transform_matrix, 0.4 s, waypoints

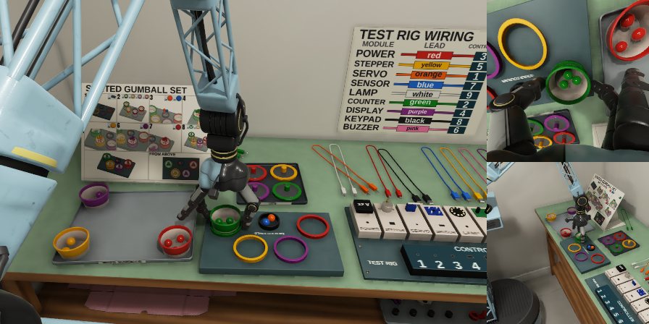R 650 -142 61, 0 -1 -100, 19 98 -1, 81, tips 0 -54 176, 30 108 171, 0 51 178, -30 103 173. Camera -47 -240 679, 84 7 -54, 9 -100 1
matrix: -0.981 0.192 -0.003 0.650 0.192 0.981 -0.006 -0.142 0.001 -0.007 -1.000 0.061; gripper: 0.081; thumb: 0.000 -0.054 0.176; index: 0.030 0.108 0.171; middle: 0.000 0.051 0.178; ring: -0.030 0.103 0.173

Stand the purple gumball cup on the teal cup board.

matrix: -0.981 0.192 -0.003 0.650 0.192 0.981 -0.006 -0.142 0.001 -0.007 -1.000 0.073; gripper: 0.103; thumb: 0.000 -0.064 0.176; index: 0.030 0.124 0.158; middle: 0.000 0.061 0.178; ring: -0.030 0.123 0.158
